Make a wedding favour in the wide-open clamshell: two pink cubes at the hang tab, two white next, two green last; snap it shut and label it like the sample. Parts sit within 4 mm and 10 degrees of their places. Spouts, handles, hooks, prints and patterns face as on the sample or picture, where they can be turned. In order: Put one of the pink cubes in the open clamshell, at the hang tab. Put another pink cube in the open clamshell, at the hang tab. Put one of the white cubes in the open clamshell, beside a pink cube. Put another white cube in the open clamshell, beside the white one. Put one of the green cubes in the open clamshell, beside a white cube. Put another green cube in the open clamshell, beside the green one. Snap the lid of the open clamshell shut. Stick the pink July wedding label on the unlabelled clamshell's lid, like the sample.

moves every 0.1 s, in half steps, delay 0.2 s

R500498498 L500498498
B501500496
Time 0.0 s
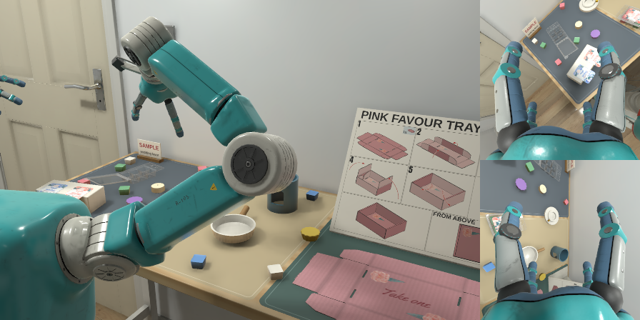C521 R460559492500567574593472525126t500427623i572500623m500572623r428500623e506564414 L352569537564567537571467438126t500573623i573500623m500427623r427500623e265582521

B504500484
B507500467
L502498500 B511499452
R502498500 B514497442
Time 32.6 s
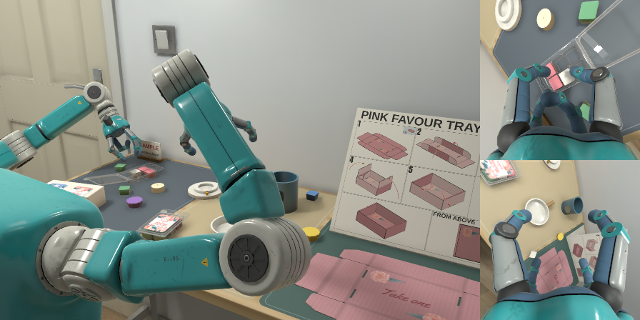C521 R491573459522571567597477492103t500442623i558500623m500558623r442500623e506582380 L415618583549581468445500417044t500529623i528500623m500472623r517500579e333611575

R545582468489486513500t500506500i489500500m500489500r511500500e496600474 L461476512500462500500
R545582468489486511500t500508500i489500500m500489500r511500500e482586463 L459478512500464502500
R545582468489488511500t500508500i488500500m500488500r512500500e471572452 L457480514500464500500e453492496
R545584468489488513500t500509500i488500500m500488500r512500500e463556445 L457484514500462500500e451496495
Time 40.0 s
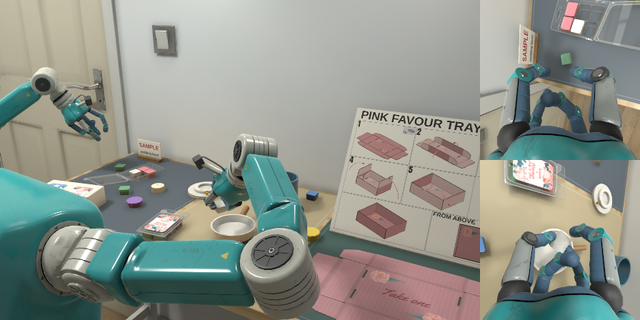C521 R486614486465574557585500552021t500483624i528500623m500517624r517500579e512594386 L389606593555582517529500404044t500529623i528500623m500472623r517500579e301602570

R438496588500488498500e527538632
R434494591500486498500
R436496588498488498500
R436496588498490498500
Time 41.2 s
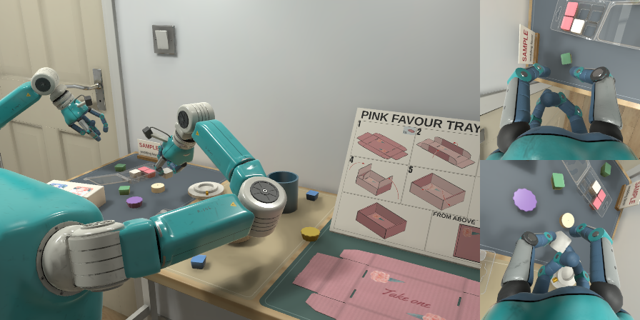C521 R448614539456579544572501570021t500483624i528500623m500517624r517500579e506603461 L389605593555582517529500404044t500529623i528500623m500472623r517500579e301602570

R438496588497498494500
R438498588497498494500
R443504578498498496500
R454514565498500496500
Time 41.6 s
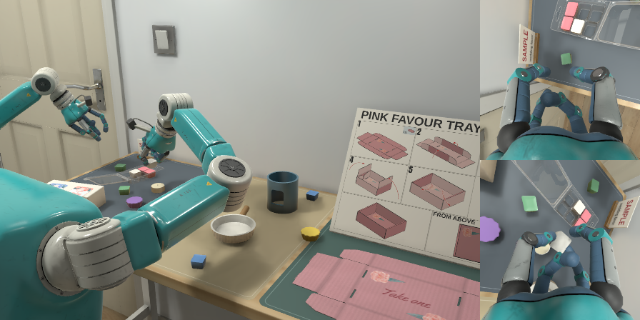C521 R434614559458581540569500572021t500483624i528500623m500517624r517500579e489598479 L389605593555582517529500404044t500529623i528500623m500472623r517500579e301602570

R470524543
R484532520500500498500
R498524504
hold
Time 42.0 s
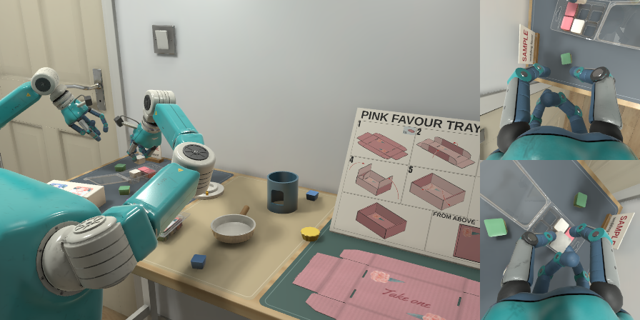C521 R424618573460583538568500573021t500483624i528500623m500517624r517500579e471595489 L389605593555582517529500404044t500529623i528500623m500472623r517500579e301602570

hold
hold
hold
hold
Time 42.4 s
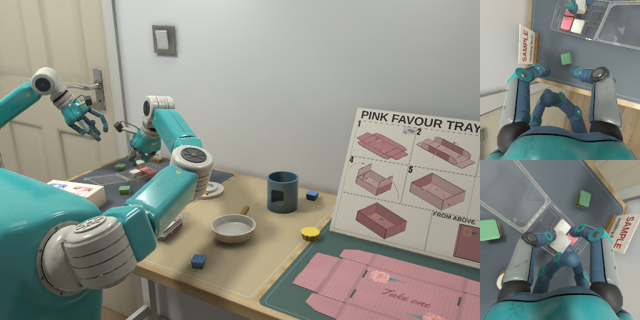C521 R424621574460584538568500573021t500483624i528500623m500517624r517500579e470597489 L389605593555582517529500404044t500529623i528500623m500472623r517500579e301602570

hold
R500502498
R502510498500502500500
R502512498
R502512498
R502512498
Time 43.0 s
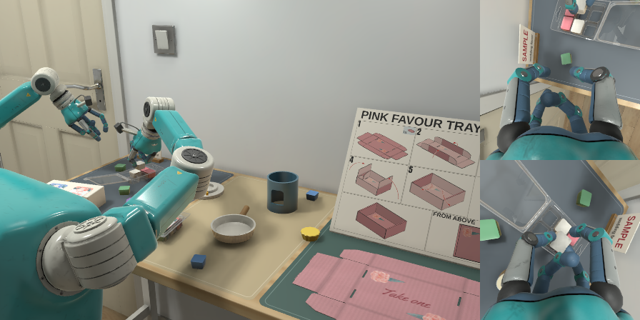C521 R424622574460583538569500573021t500483624i528500623m500517624r517500579e471598489 L389605593555582517529500404044t500529623i528500623m500472623r517500579e301602570

R502512498
R500510498500502500500
R500510498
hold
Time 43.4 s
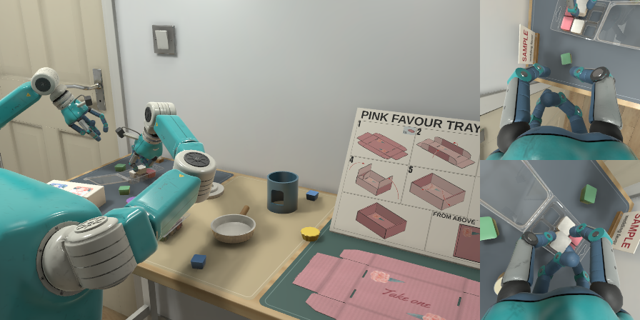C521 R424626574460584538569500572021t500483624i528500623m500517624r517500579e472600489 L389605593555582517529500404044t500529623i528500623m500472623r517500579e301602570

hold
hold
Rt500490500m500508500
Rt500489497m500507499
Rm500507499
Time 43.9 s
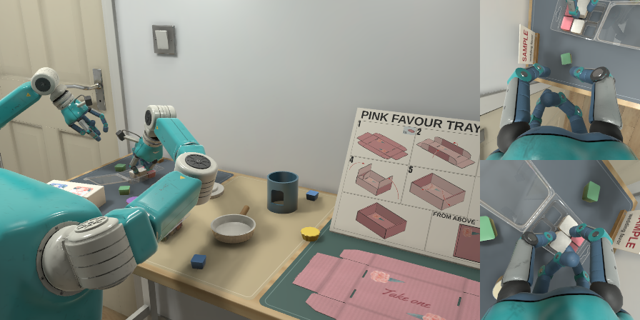C521 R424627574460584538570500572021t500483624i528500623m500517624r517500579e473601488 L389605593555582517529500404044t500529623i528500623m500472623r517500579e301602570

Rt500490499m500509500
Rt500496501m500506500
Rt500499502
Rt500502501m500501500
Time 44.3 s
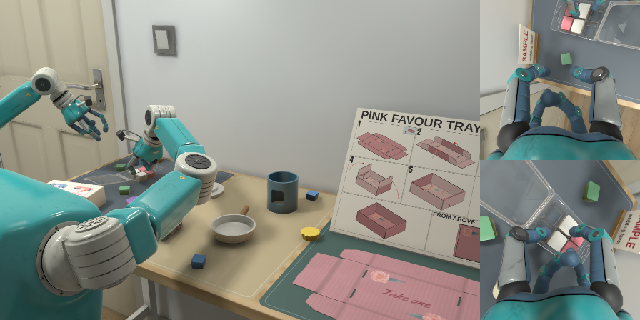C521 R424627574460584538570500572040t500472621i528500623m500525623r517500579e473601488 L389605593555582517529500404044t500529623i528500623m500472623r517500579e301602570

Rt500502501
hold
Rt500501500
hold
hold
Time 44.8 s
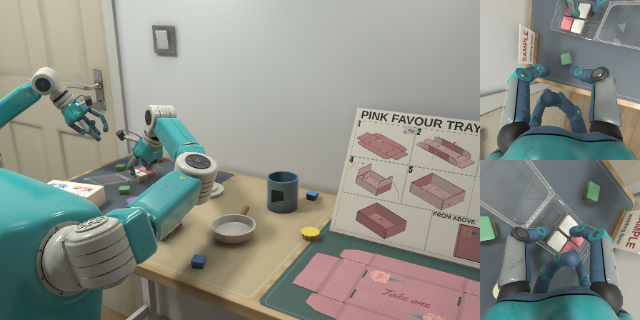C521 R424627574460584538570500572044t500471623i528500623m500528623r517500579e473601488 L389605593555582517529500404044t500529623i528500623m500472623r517500579e301602570

R500474498 L510506497500496500500
R503450494500502500500 L522514496500488500500
R522436478500504500500 L524516496500478500500
R544438460500506500500 L520512494500468500500
R561450444502508500500 L518510494500462500500
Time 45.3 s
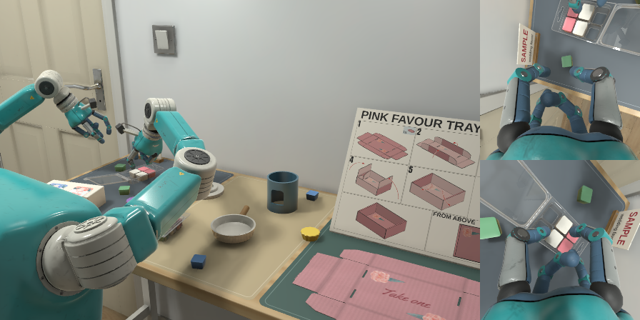C521 R425621573461584538570500571043t500472623i528500623m500528623r517500579e472598488 L392608593554582520535500406044t500529623i528500623m500472623r517500579e302603571

R570466435502508500500 L518512494500462500500
R574474431500508502500 L520512496502462500500
R574476431500508502500 L520510496502462500500
R574476431500508500500 L518512494500462500500
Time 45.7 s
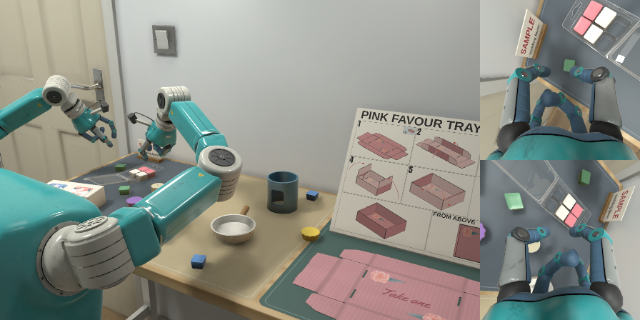C521 R439612561463583542574499567043t500472623i528500623m500528623r517500579e487594480 L396611592546582534559500419044t500529623i528500623m500472623r517500579e307602572

R574476431500508500500 L518512494500462500500
R574474431500508502500 L518512496500462500500
R574476431500508502500 L518512496500460500500
R566478435500508500500 L516512497500462500500e542486502
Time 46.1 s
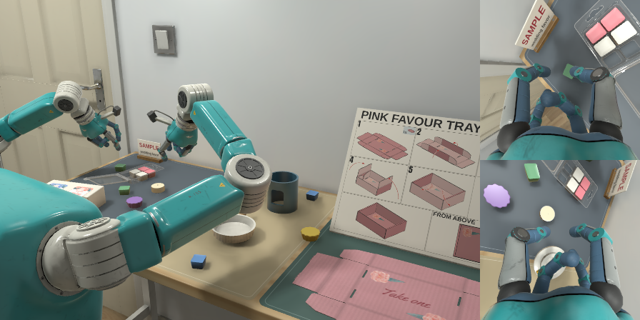C521 R456607546465583544578500562043t500472623i528500623m500528623r517500579e501595466 L400615592535582546580500440044t500529623i528500623m500472623r517500579e315602574

R561478442500508500500 L516514497500462500500e536472501
R550482453500506500500 L512512495502466500500e532468499
R537488466500504500500 L510514497502472500500e526480500
R518490482 L506514499500480500500e520482498
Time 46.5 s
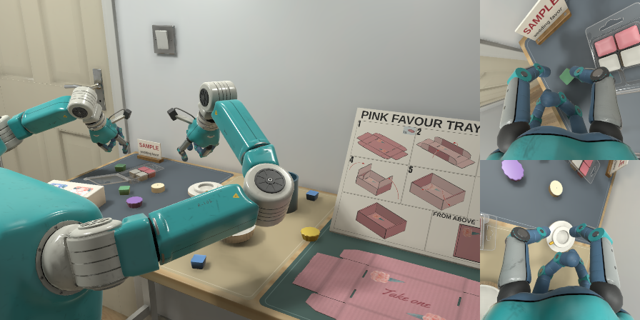C521 R471603533467582547582500557043t500472623i528500623m500528623r517500579e511594451 L403618592520582553594500465044t500529623i528500623m500472623r517500579e325599575

L502514498500488500500e506492499
R498496498 Le502498500
hold
hold
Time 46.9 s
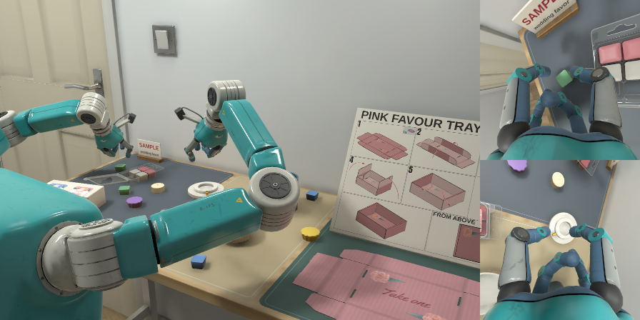C521 R474602530468582547583500556043t500472623i528500623m500528623r517500579e513594446 L404621592513582556597500477044t500529623i528500623m500472623r517500579e329596575

hold
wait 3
L496510504
L493522509498502500500
L493532507
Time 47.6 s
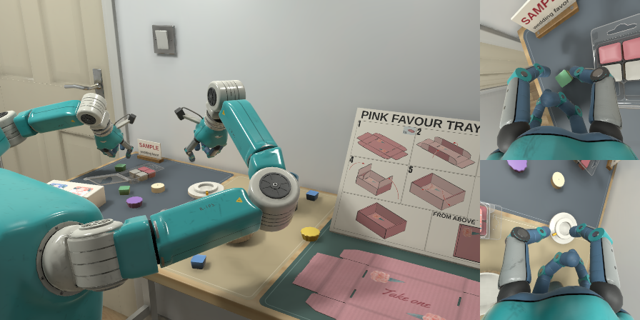C521 R474602530468582547583500556043t500472623i528500623m500528623r517500579e513594446 L404622592513582556597500477044t500529623i528500623m500472623r517500579e329596575

L494532505
L496528502
L498520500
L500508498
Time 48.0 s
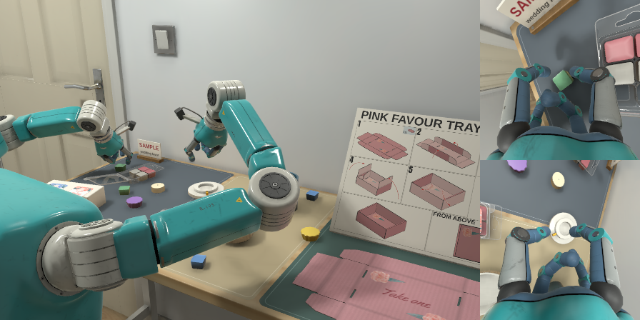C521 R474602530468582547583500556043t500472623i528500623m500528623r517500579e513594446 L403628593513582555597500476044t500529623i528500623m500472623r517500579e326599575

hold
hold
Lt500491500m500509500
Lt500490500
Lt500491500m500509500
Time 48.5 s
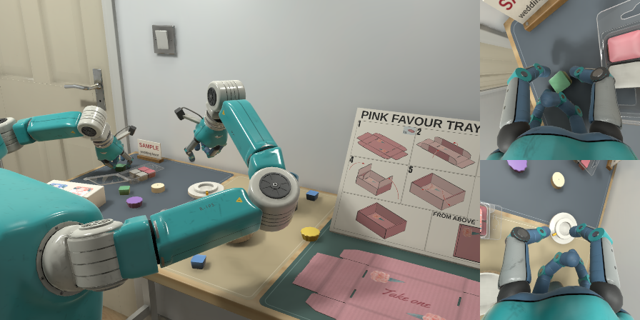C521 R474602530468582547583500556043t500472623i528500623m500528623r517500579e513594446 L403631594513582555597500476044t500529623i528500623m500472623r517500579e326600575

hold
hold
Lt500498500m500504499
Lt500497500m500505499
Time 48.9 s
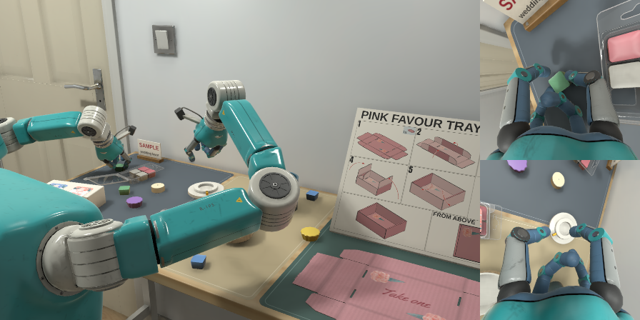C521 R474602530468582547583500556043t500472623i528500623m500528623r517500579e513594446 L403631594513582555597500476026t500519623i528500623m500480624r517500579e326600575

Lm500506498
Lt500496498m500507497
Lm500508497
Lt500495496m500508496
hold
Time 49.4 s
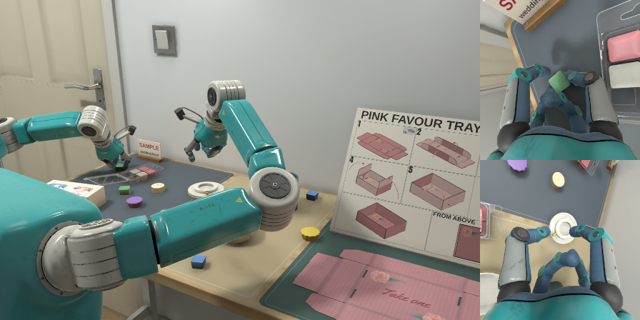C521 R474602530468582547583500556043t500472623i528500623m500528623r517500579e513594446 L403631594513582555597500476025t500519624i528500623m500481624r517500579e326600575

L498494498
L498478498500504500500
L502460496500508500500
L506452483500516500500
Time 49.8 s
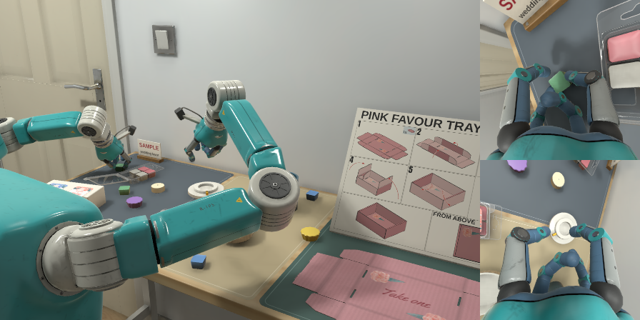C521 R474602530468582547583500556043t500472623i528500623m500528623r517500579e513594446 L403631594513582555597500476024t500519622i528500623m500482623r517500579e326600575

L510456473502526500500
L514464460502532498500
L520474452500534498500
L523482450500534500500
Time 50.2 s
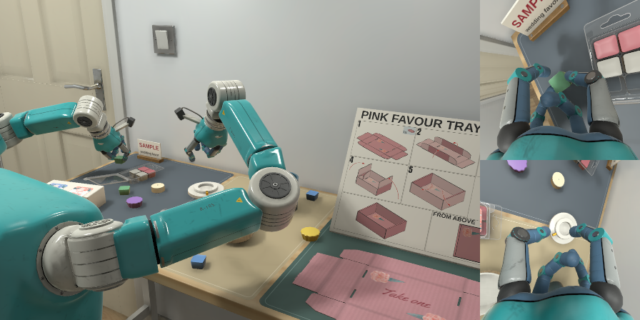C521 R474602530468582547583500556043t500472623i528500623m500528623r517500579e513594446 L405622591520582554594500465024t500519622i528500623m500482623r517500579e325596575

L521490450500532500500
L518498454500530500500
L515504464500524500500
L510512477498516500500
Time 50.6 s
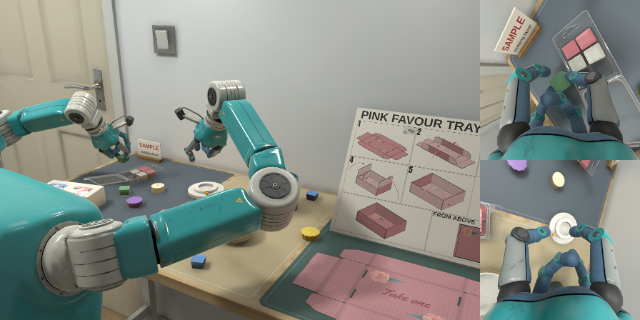C521 R474602530468582547583500556043t500472623i528500623m500528623r517500579e513594446 L410619580533582547582500443024t500519622i528500623m500482623r517500579e326595575

L505516487498510500500
L499510494
L498502498
hold
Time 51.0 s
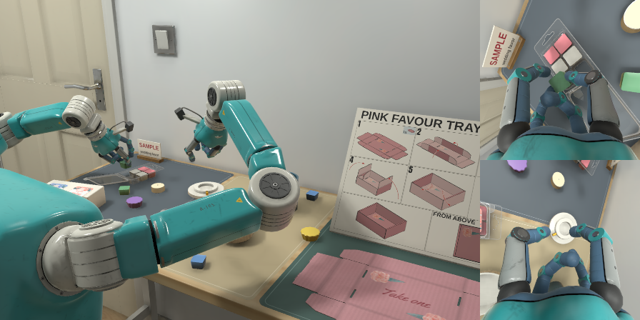C521 R474602530468582547583500556043t500472623i528500623m500528623r517500579e513594446 L412622575539582542573500432024t500519622i528500623m500482623r517500579e326597575

hold
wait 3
L500502500
L502510500
L502514498
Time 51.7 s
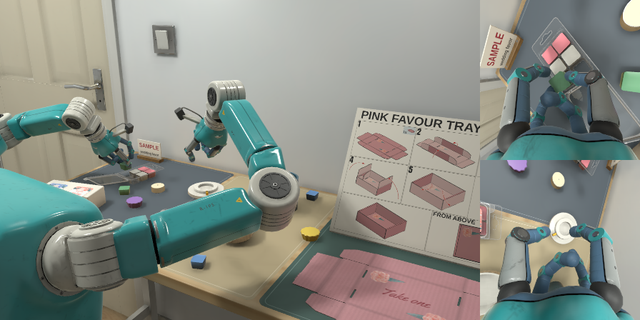C521 R474602530468582547583500556043t500472623i528500623m500528623r517500579e513594446 L412622575539582542573500432024t500519622i528500623m500482623r517500579e326598575

L500514498
L500512498
L500512498
hold
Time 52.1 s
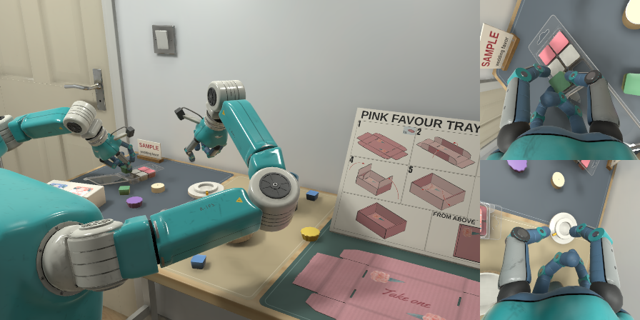C521 R474602530468582547583500556043t500472623i528500623m500528623r517500579e513594446 L413625575539582542573500432024t500519622i528500623m500482623r517500579e326599575

L498500498
hold
hold
Lt500509500m500492500
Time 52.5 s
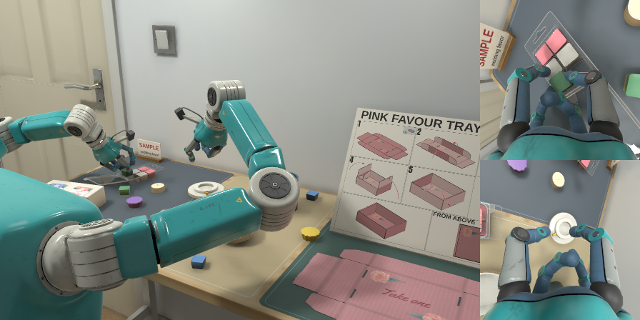C521 R474602530468582547583500556043t500472623i528500623m500528623r517500579e513594446 L413627575539582542573500432024t500519622i528500623m500482623r517500579e325600575

Lt500514499m500493499
Lt500513498
Lt500507500m500491500
Lt500499501m500495501
Lt500497502
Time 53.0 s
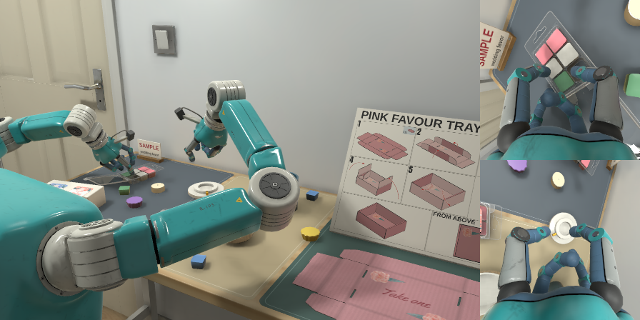C521 R474602530468582547583500556043t500472623i528500623m500528623r517500579e513594446 L413627575539582542573500432042t500531621i528500623m500476622r517500579e325600575

Lt500496501
hold
hold
hold
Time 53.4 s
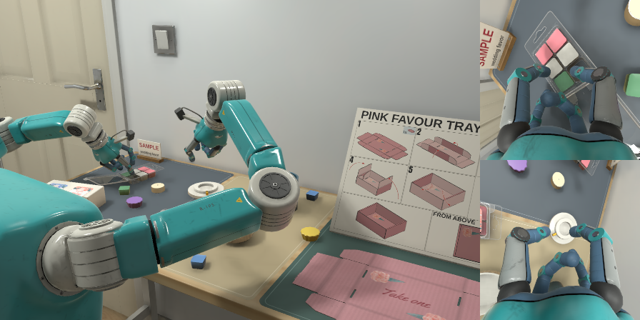C521 R474602530468582547583500556043t500472623i528500623m500528623r517500579e513594446 L413627575539582542573500432044t500528623i528500623m500471623r517500579e325600575

L500480498502496500500
L500464498502492500500
L501458492502480498500
L502462484504470498500
L506468473504466500500e550462493
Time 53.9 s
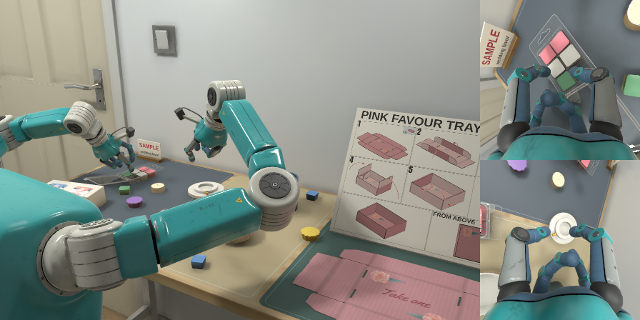C521 R474602530468582547583500556043t500472623i528500623m500528623r517500579e513594446 L413624575538582543575500434044t500528623i528500623m500471623r517500579e327598575

L509476467504464500500e551448489
L510482461504464500500e559450484
Re500502500 L510490457504464500500e560458480
L510496457504464498500e558460478
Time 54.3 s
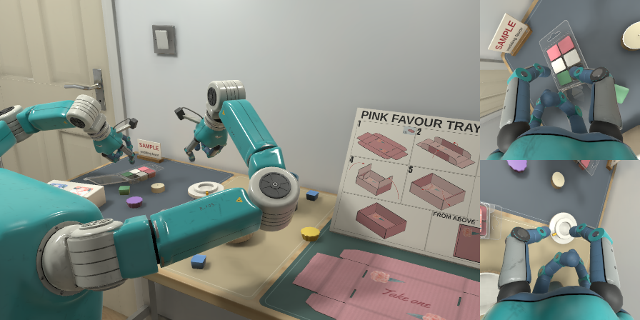C521 R474602530468582547583500556043t500472623i528500623m500528623r517500579e513594446 L414617570527580553589501454044t500528623i528500623m500471623r517500579e337590574

L510500457504464498500e558460474
L510500459504464500500e559462470
L510500459504464500500e561466466
L510500457504464498500e557468464
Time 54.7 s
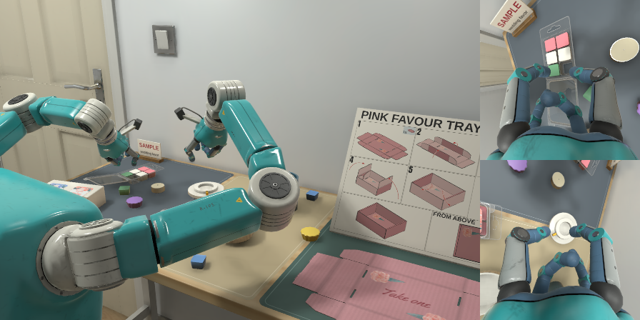C521 R474602530468582547583500556043t500472623i528500623m500528623r517500579e513594446 L416617561512579560598500479044t500528623i528500623m500471623r517500579e350581569

L508504459504466498500e553472463
L509506465504470500500e545476466
L508508473502474500500e535476469
L504512482502482500500e522482478
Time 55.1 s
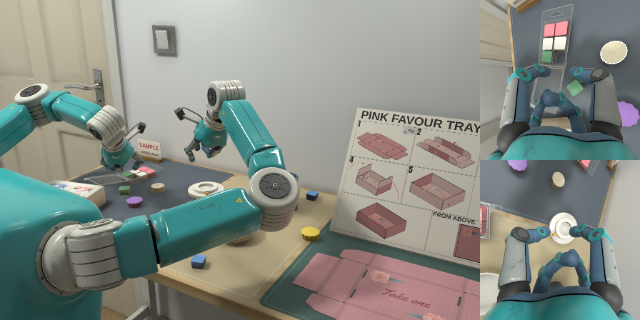C521 R474602530468582547583500556043t500472623i528500623m500528623r517500579e513594446 L418618552496577564600500506044t500528623i528500623m500471623r517500579e362574561

L501514490500490498500e511488487
L500510496500496500500
L498500498500498500500
hold
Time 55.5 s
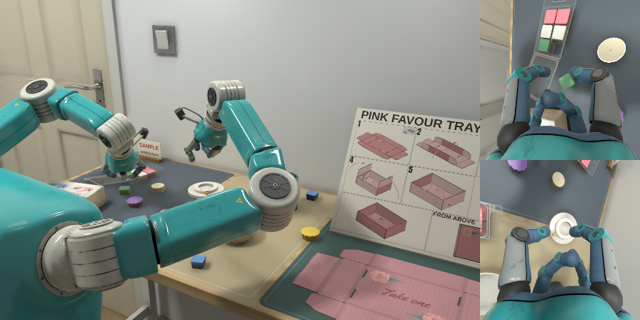C521 R474602530468582547583500556043t500472623i528500623m500528623r517500579e513594446 L419621548487576563598500520044t500528623i528500623m500471623r517500579e368570556

hold
hold
L500498498
hold
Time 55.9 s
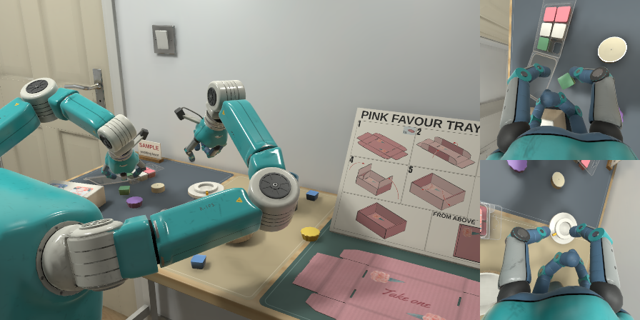C521 R474602530468582547583500556043t500472623i528500623m500528623r517500579e513594446 L419621548487576563598500521044t500528623i528500623m500471623r517500579e368570556

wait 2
L496510498e498494498
L492524499500502500500e496488496
L490532499e497486494
L492534497e501486492
L496528496e503492494
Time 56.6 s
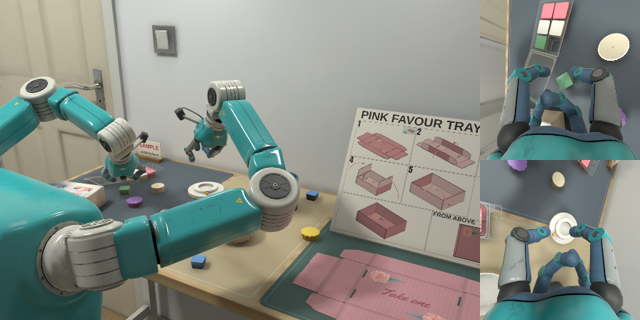C521 R474602530468582547583500556043t500472623i528500623m500528623r517500579e513594446 L419624548487576563598500520044t500528623i528500623m500471623r517500579e368569555

L498520498e505496493
Le500496498
L498500498
hold
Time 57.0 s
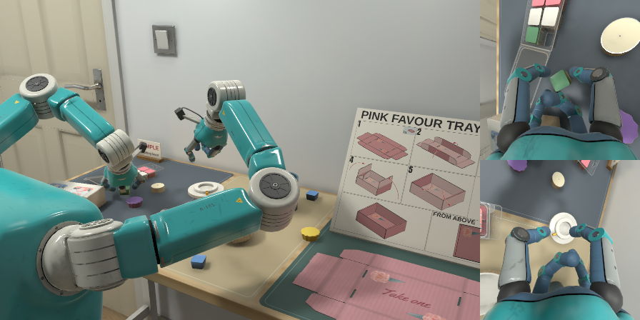C521 R474602530468582547583500556043t500472623i528500623m500528623r517500579e513594446 L418631548487576563598500520044t500528623i528500623m500471623r517500579e369567554

hold
Lt500493500m500509500
Lt500490501m500508501
Lm500509500
hold
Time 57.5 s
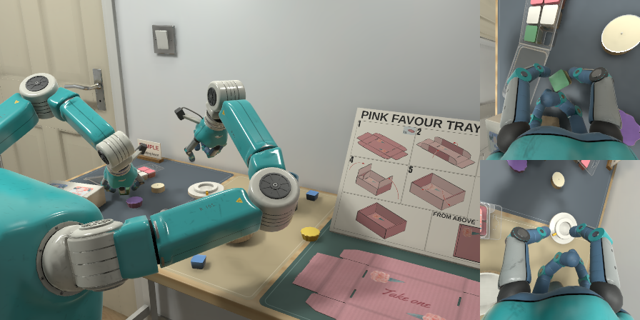C521 R474602530468582547583500556043t500472623i528500623m500528623r517500579e513594446 L418631548487576563598500520037t500525623i528500623m500474623r517500579e369567554

hold
Lt500499499m500504499
Lt500498498m500506499
Lt500498497m500508498
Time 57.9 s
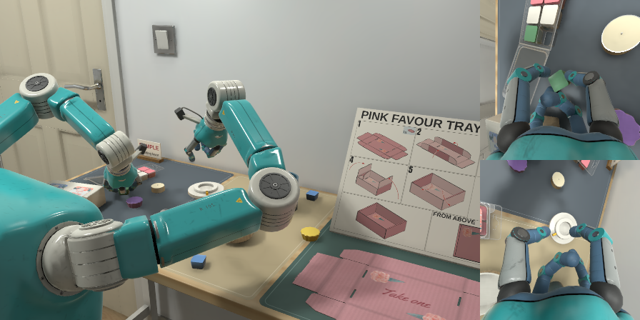C521 R474602530468582547583500556043t500472623i528500623m500528623r517500579e513594446 L418631548487576563598500520026t500519624i528500623m500480624r517500579e369567554

Lt500497497m500508498
Lt500495497m500508497
Lt500493498
hold
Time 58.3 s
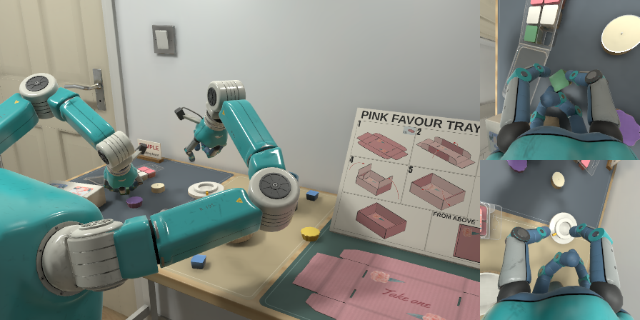C521 R474602530468582547583500556043t500472623i528500623m500528623r517500579e513594446 L418631548487576563598500520025t500520622i528500623m500482624r517500579e369567554

L500494500
L500474502e491478493
L498452504500504500500e480454484
L499450508500516500500e471458491
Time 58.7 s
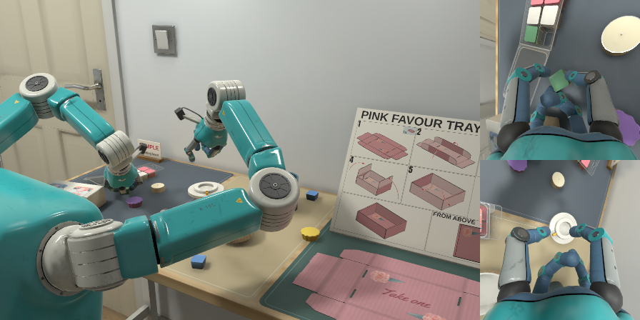C521 R474602530468582547583500556043t500472623i528500623m500528623r517500579e513594446 L418631548487576563598500520024t500519623i528500623m500482624r517500579e369567554

L499462514498528500500
L498474522498534500500
L497478528500536500500
L497482530500538500500
